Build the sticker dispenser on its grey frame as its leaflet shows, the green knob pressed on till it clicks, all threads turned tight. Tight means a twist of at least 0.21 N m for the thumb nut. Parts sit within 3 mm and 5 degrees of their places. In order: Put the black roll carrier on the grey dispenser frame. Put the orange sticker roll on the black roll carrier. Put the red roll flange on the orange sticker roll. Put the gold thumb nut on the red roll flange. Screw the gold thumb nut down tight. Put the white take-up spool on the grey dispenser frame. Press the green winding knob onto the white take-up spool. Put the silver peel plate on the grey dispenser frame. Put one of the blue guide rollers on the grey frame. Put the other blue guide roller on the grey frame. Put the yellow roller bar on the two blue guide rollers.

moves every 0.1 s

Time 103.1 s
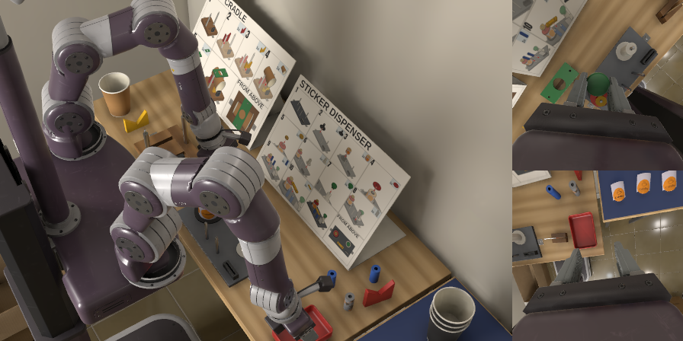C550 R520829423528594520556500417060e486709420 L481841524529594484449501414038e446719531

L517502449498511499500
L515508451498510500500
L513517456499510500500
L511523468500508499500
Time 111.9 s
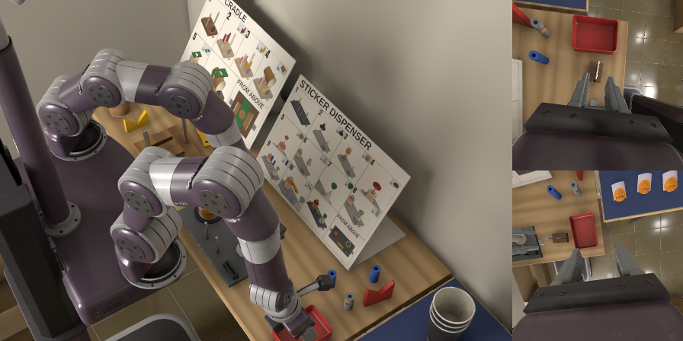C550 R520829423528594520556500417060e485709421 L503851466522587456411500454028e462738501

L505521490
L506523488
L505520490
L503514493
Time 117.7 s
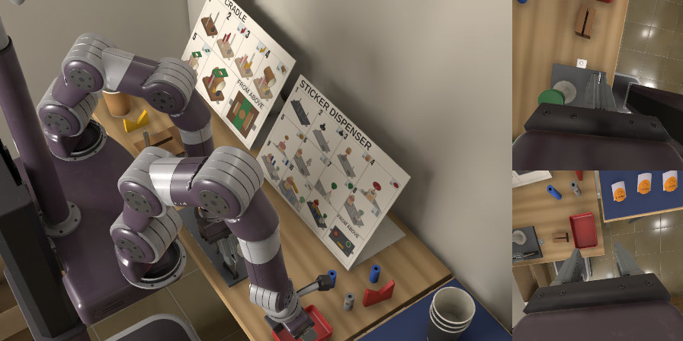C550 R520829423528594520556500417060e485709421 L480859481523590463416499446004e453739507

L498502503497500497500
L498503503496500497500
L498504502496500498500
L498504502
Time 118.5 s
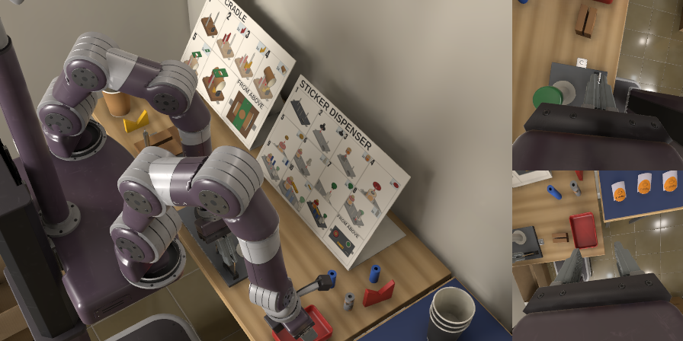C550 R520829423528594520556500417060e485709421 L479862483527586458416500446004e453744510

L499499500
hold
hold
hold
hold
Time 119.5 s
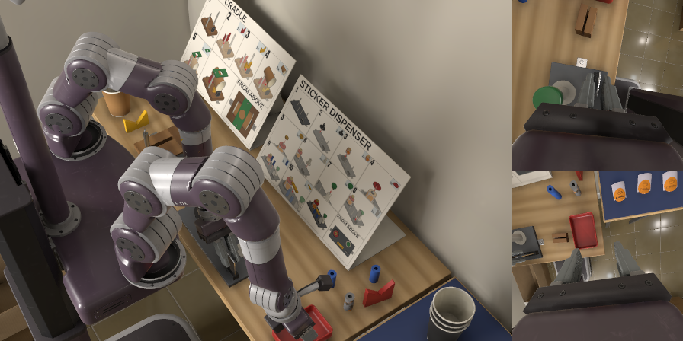C550 R520829423528594520556500417060e485709421 L479862483527587458416499446017e453743510

R499498502 L498498501
R499495507500499500500 L495490506500499500500
R501493515500498500500 L492481512500498500540
R505501527500497500500 L487477523501494500540
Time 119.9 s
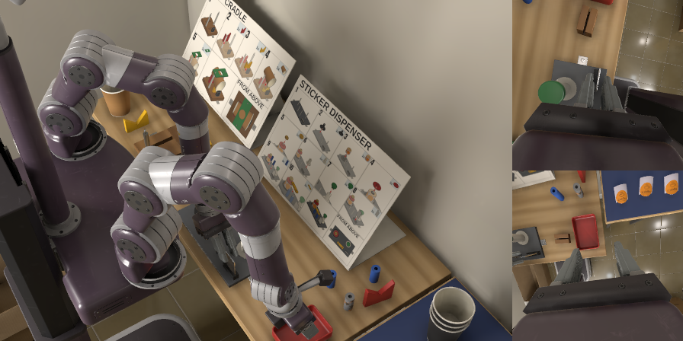C550 R520828426528594520558501418060e485708423 L478858485527587458417499444032e452739512

R510511537500496500484 L483476534501489501528
R513517541500494500500 L481478541501486502500
R514519542500494499500 L479481544502485502500
R515520541500494499500 L479484545503484502500
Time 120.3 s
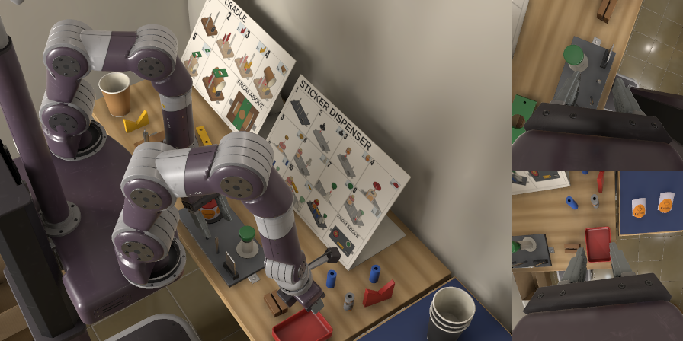C550 R526835443526594522563500423044e491714434 L470848501533588465429499430060e443729522

R515521541500494499500 L479486545502483502500
R514521540500494499500 L479487543502483503500
R514521540501494499500 L479487542502483503500
R514521539501494500500 L479487542502483503500
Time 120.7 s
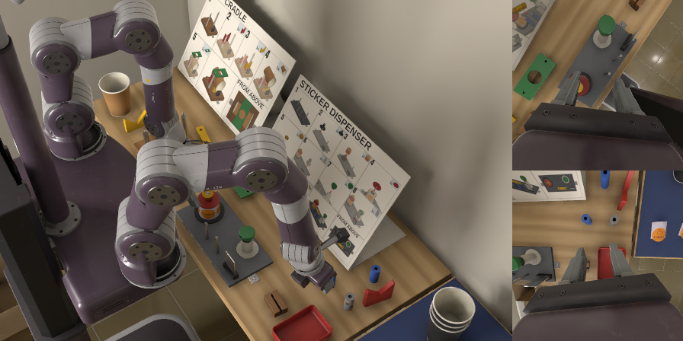C550 R532843459524594523569500428044e498724445 L463843518537589475446499416060e434721532

R513522535500495500500 L480487542502483503500
R511521526500496499500 L480487542502482503500
R508518517 L479486542502483503500
R504510508501499499500 L478486541502483503500
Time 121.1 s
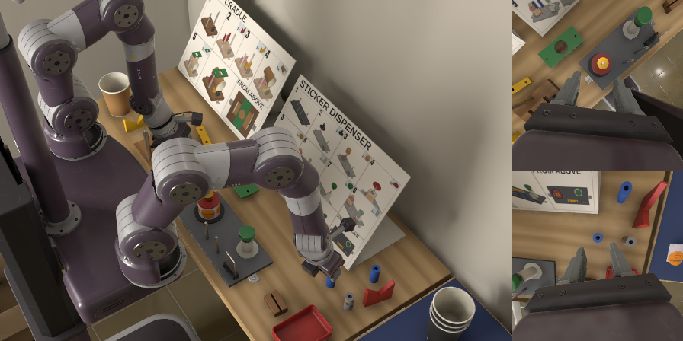C550 R538854473522594525574500433044e504734454 L454836538539591488472499404060e425715541

R501504502 L478486543502482503500
L477486545501483504500
L477486546501484504500
L478488546501484503500
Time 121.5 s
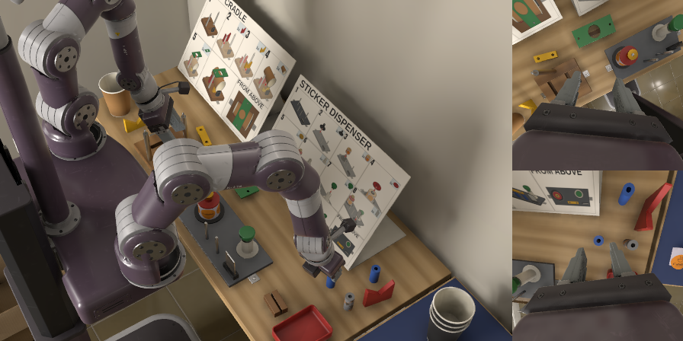C550 R538855474523594526575500433044e504735454 L446831554537593497494499400060e416708549

L480491543501486503500
L486499532501490502500
L494507521501494502500
L498506510501497501500
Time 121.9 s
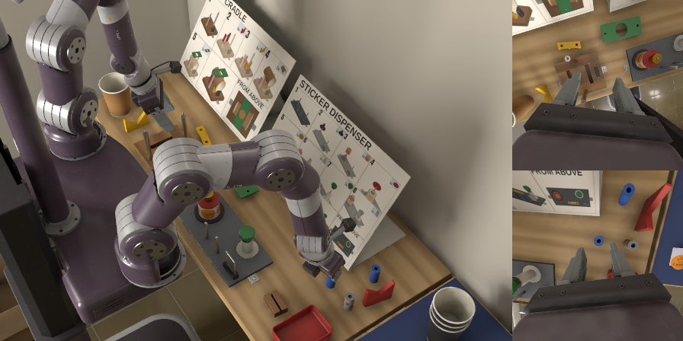C550 R538855474523594526574500433044e504735454 L439830570535594503511499401060e413708556

hold
hold
hold
hold
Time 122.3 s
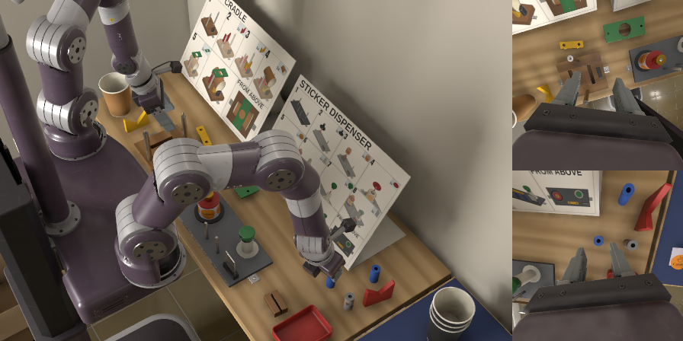C550 R538855474523594526574500433044e504735454 L439831571534594504513500401060e412708557

hold
hold
R500500499 L500500499
hold
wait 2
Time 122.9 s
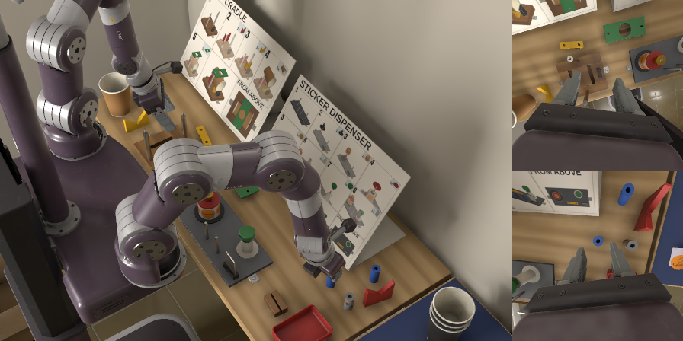C550 R539855474523594526574500433044e504736454 L440831571534594504513500401060e413709557

R502508501
R504518503
R506525505
R507528506
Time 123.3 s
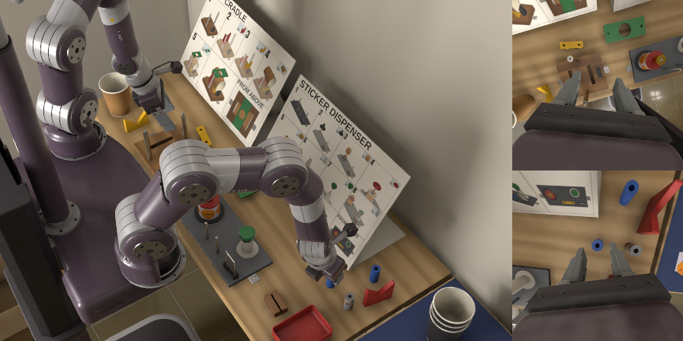C550 R541863475522594526574501433044e507742455 L439831571534594504513500401060e413709557

R506525506
R504518504
R502510502
R500504501
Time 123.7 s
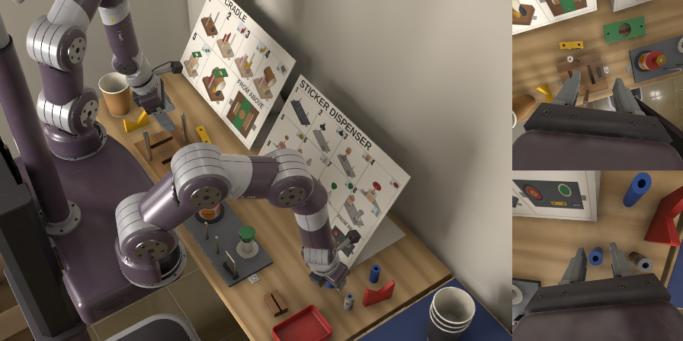C550 R543871477522594526574501433044e509751457 L440831571534594504513500401060e413709556

hold
hold
hold
R499500500
R499500501500500500460
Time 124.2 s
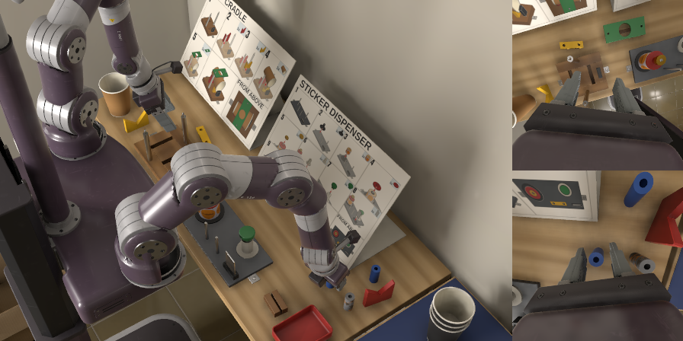C550 R543872477523594526574500433044e509752457 L440831571534594504513500401060e413709557

R499499501500500500460
R499499500500500500462
hold
R499497499
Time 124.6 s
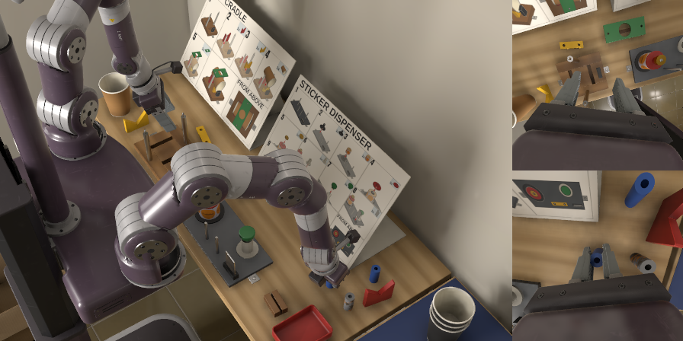C550 R543872478523594526574500433022e509752457 L439831571534594504513500401060e413709557

R499487500500498500500
R498475501500496500500
R493462502500492500500
R487454505500488500500
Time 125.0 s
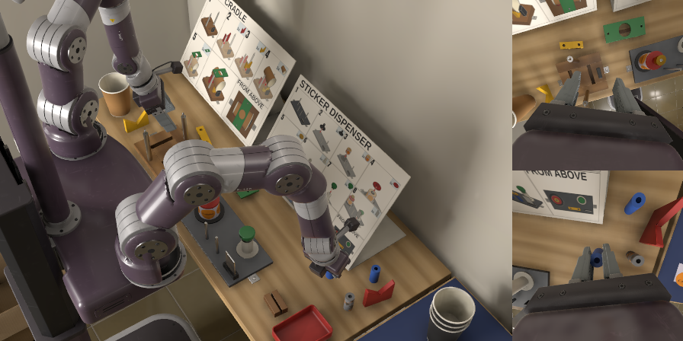C550 R541859478521594527580499440022e507742457 L440831571534594504513500401060e413709557

R475458510500485501500
R464466515500484501500
R455477519501483501500 L499499500
R450487521501482501500
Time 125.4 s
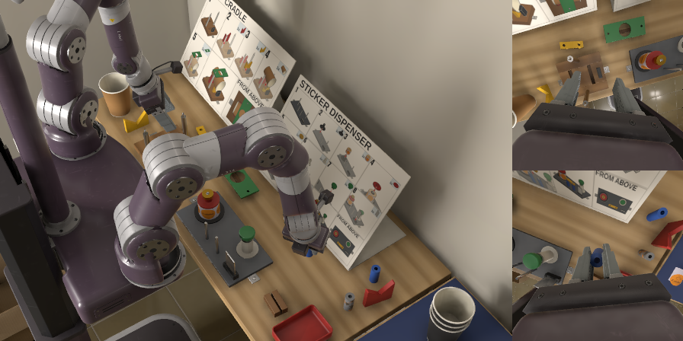C550 R525846485514594531592499461022e499727459 L439831571534594504513500401060e413708557

R449493521500482501500
R449496520500481501500e479493516
R449497520501481501500e480494517
R449496520501482501500e477495516
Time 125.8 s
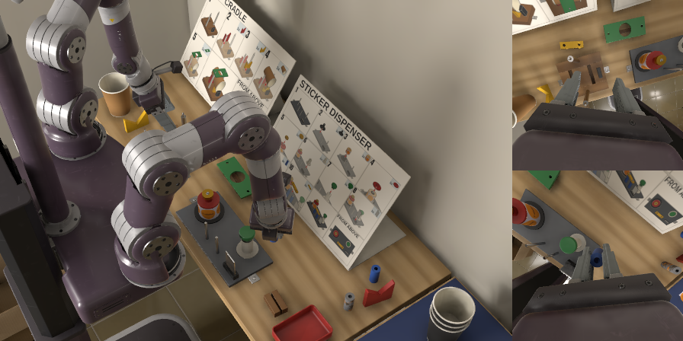C550 R504845495505594534599499487022e488723466 L439831572534594504513500401060e413708557

R448496520501482501500e473496515 Le502499504
R447496520501481501500
R448497520500482501500
R448498520500483501500
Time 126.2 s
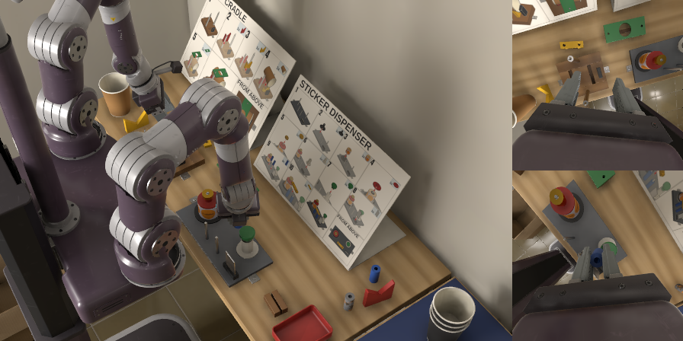C550 R482843504496594533599499513022e476722472 L439831572534594504513500401060e413708558

R449500519501485501500
R454504517501487501500
R467511512501490501500
R482515506501494501500
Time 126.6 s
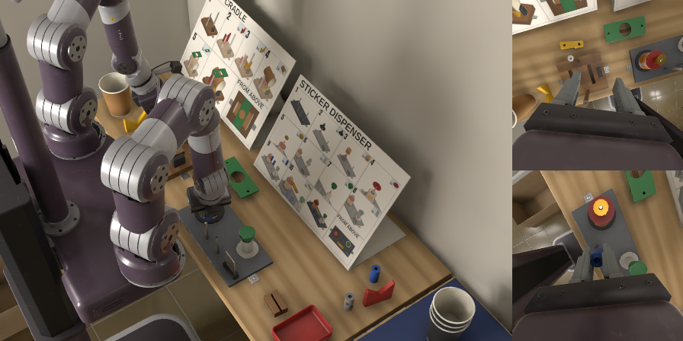C550 R466847511490594533596500530022e465724478 L439831572534594504513500401060e413708558

R493511501
R498505499
hold
hold
hold
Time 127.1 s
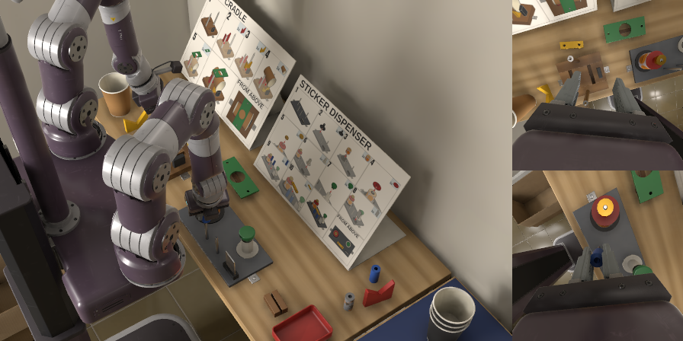C550 R465849511489594533595500531022e464727479 L439831572534594504513500401060e413708558

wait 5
R500500499
hold
hold
hold
R500500499
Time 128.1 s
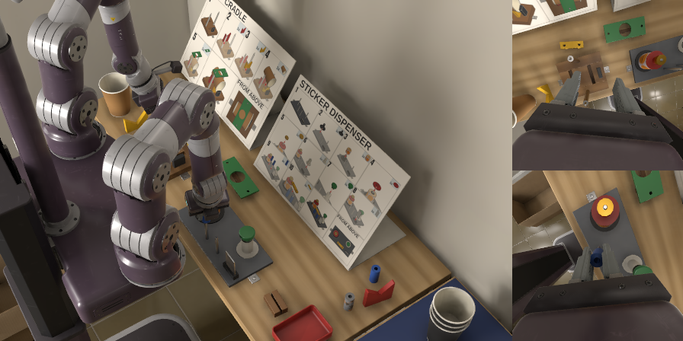C550 R465849511489594533595500531022e464727479 L439831572534594504513500401060e413708558

R499503499
R498505499
R498505499
R499504499
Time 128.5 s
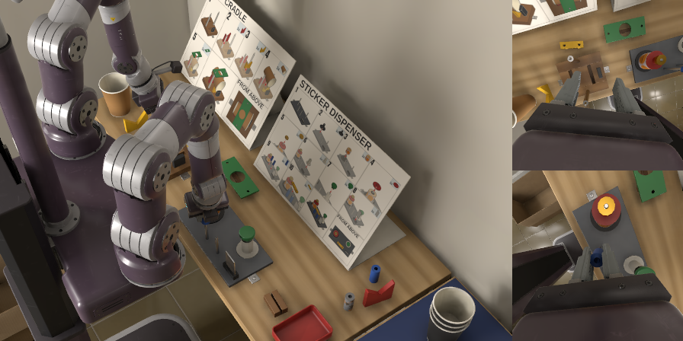C550 R464851511489594533595500531022e464729479 L439831572534594504513500401060e413708558

R500504499500500500500
R500504499
R500504499
R499504499
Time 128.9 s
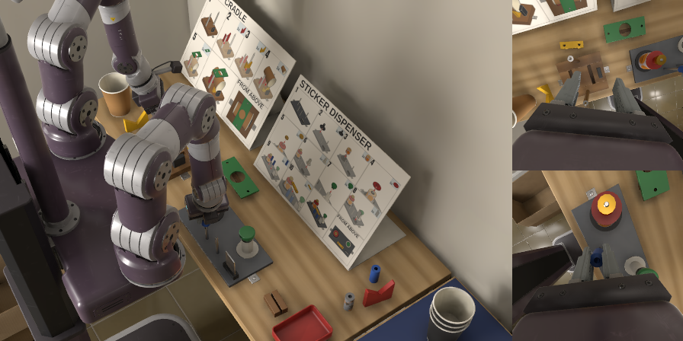C550 R464853511489594533595500531022e464731480 L439831572534594504513500401060e413708558

R500504499
R500502499
hold
hold
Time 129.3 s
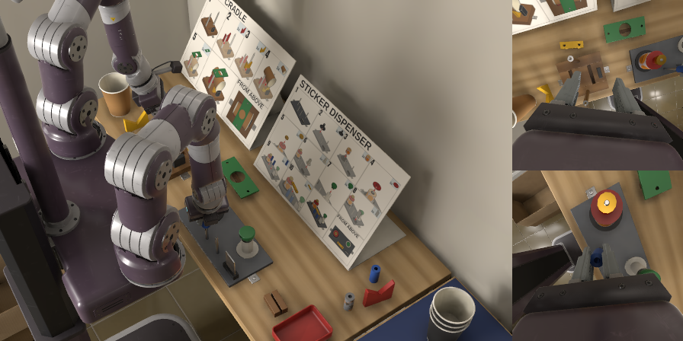C550 R464854511489594533595500531022e464732480 L439831572534594504513500401060e413708558

R500507499
R500515499
R500518499
R500519499
